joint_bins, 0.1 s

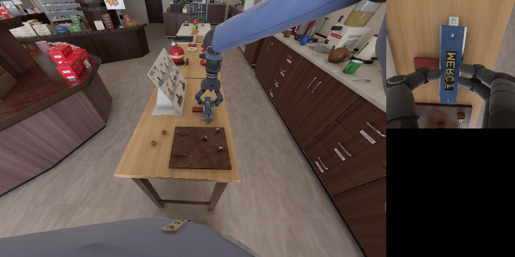R joints 119 3 -126 90 -55 29 -106, 792 117 872, 0 2 -100, 24 -97 -2, 34, tips 0 -30 159, 15 26 161, -15 26 160. Torso joints 554. Camera 134 20 1369, 65 19 -74, 28 -96 0

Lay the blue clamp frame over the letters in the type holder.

128 128 128 128 128 128 128 31 128 128 128 128 128 128 128 128 128 128
